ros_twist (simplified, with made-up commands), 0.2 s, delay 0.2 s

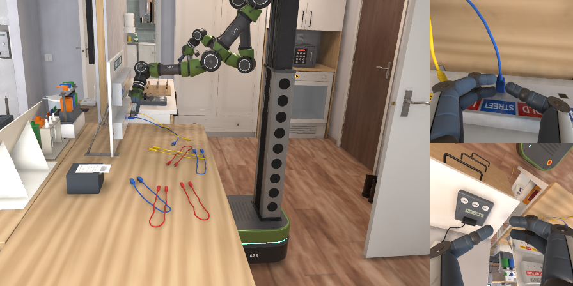R 404 -345 1090, 26 18 -95, -53 85 1, 24, tips 0 -21 129, 12 20 131, -12 20 131. L 681 214 918, 18 -10 -98, 9 99 -9, 12, tips 0 15 128, 12 -16 129, -12 -14 130. Base. Camera 537 2165 1429, -13 -94 -31, -99 13 5

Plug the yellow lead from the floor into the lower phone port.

right_twist: {linear: {x: -0.031, y: 0.044, z: -0.071}, angular: {x: -0.03, y: 0.03, z: -1.50}}
right_gripper: {position: 0.024}
right_thumb: {thumb_x: 0.000, thumb_y: 0.000, thumb_z: 0.000}
right_index: {index_x: 0.000, index_y: 0.000, index_z: 0.000}
right_middle: {middle_x: 0.000, middle_y: 0.000, middle_z: 0.000}
left_twist: {linear: {x: -0.197, y: 0.134, z: 0.070}, angular: {x: 0.02, y: 0.00, z: -0.02}}
left_gripper: {position: 0.020}
left_thumb: {thumb_x: 0.000, thumb_y: 0.008, thumb_z: 0.005}
left_index: {index_x: 0.000, index_y: -0.004, index_z: 0.006}
left_middle: {middle_x: 0.000, middle_y: 0.000, middle_z: 0.000}
cmd_vel: {linear: {x: 0.000, y: 0.000}, angular: {z: 0.00}}
